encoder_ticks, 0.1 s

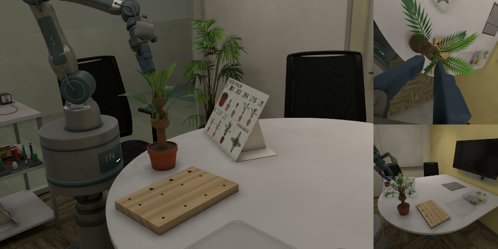R joints -28 -22 133 -29 55 163, 358 61 396, 43 -22 -87, 74 -46 48, 26. Torso joints 145. Base. Camera 1189 -1202 652, -45 84 -31, 89 46 -5
1732,1798,3562,1717,2670,3904,26,145,0,0,2048

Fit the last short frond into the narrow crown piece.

1698,1773,3531,1728,2738,3905,26,145,0,0,2048
